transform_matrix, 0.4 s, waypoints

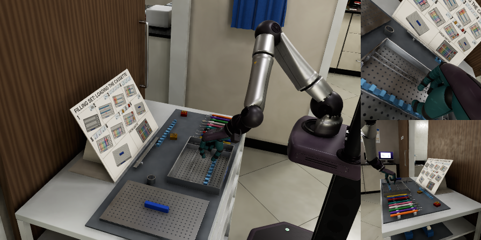R 403 304 921, 9 -2 -100, 99 12 9, 10, tips 15 29 124, 15 65 126, 6 43 73, -10 41 65, -21 39 59. Base. Camera 58 1297 1646, 38 -79 -48, -89 -45 5
matrix: -0.116 0.989 0.090 0.403 0.993 0.118 -0.019 0.304 -0.029 0.087 -0.996 0.921; gripper: 0.010; thumb: 0.015 0.029 0.124; index: 0.015 0.065 0.126; middle: 0.006 0.043 0.073; ring: -0.010 0.041 0.065; little: -0.021 0.039 0.059
base: 0.000 0.000 0.000

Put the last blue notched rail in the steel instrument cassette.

matrix: -0.117 0.992 0.038 0.558 0.993 0.117 -0.006 0.216 -0.010 0.037 -0.999 0.925; gripper: 0.011; thumb: 0.015 0.028 0.124; middle: 0.006 0.043 0.074; ring: -0.010 0.040 0.066; little: -0.021 0.040 0.059
